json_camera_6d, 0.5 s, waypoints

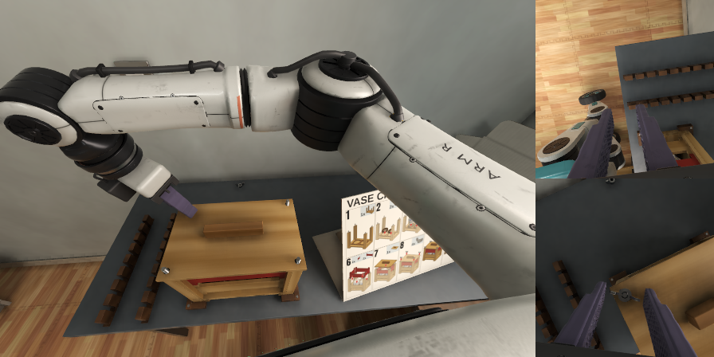R -197 62 408, 12 52 84, 87 36 -34, 49. L -396 139 216, 0 69 72, -7 -72 69, 30. Base. Head -12 46. Camera 580, 0 -69 -72
{"right": {"position": [-0.197, 0.062, 0.408], "rotation": [0.482, -0.774, 0.410, 0.868, 0.358, -0.344], "gripper": 0.049}, "left": {"position": [-0.396, 0.139, 0.216], "rotation": [-0.997, 0.053, -0.049, -0.072, -0.718, 0.692], "gripper": 0.030}, "base": [0.000, 0.000, 0.000], "head": [-0.211, 0.803]}

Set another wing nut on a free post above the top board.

{"right": {"position": [-0.182, 0.027, 0.379], "rotation": [0.485, -0.763, 0.427, 0.868, 0.358, -0.345], "gripper": 0.049}, "left": {"position": [-0.396, 0.139, 0.216], "rotation": [-0.997, 0.053, -0.050, -0.073, -0.717, 0.693], "gripper": 0.030}, "base": [0.000, 0.000, 0.000], "head": [-0.211, 0.803]}
